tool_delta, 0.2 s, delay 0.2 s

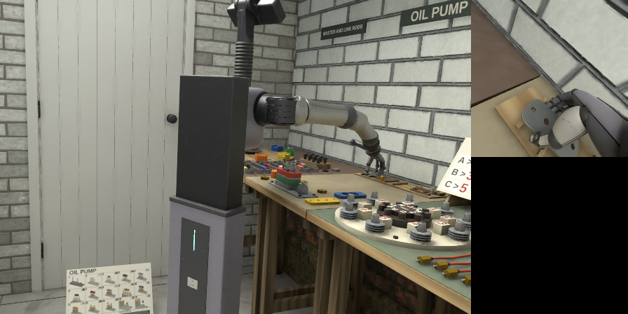R 642 332 1817, -11 98 18, 85 0 53, 48, tips 13 9 105, 18 70 105, 3 69 105, -11 69 102. Base. Camera 1203, 1 16 99, 100 -6 0

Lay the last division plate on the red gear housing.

R501500493500500500483t502539488i500477496m501485497r501494499 B500500500
